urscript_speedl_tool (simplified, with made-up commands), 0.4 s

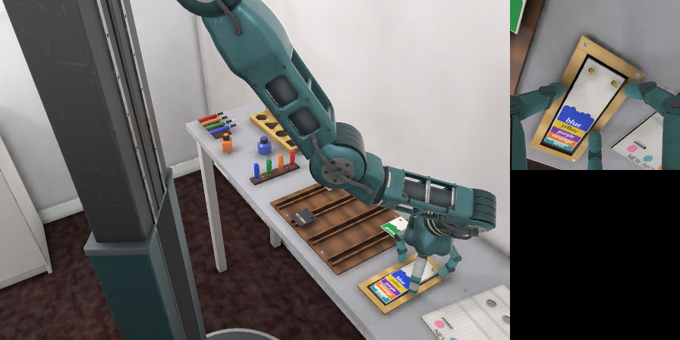R 322 732 609, 0 100 0, 48 0 -88, 83, tips 0 -50 152, 43 25 152, -43 25 152. Base. Camera 752, -3 58 81, 100 5 0

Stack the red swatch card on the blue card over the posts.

speedl(in_tool([0.011, -0.083, -0.040, -0.02, 0.19, 0.00]), a=5)
rq_move(111)
set_thumb([0.000, 0.000, 0.000])
set_index([0.000, 0.000, 0.000])
set_middle([0.000, 0.000, 0.000])
set_base([0.000, 0.000, 0.000])
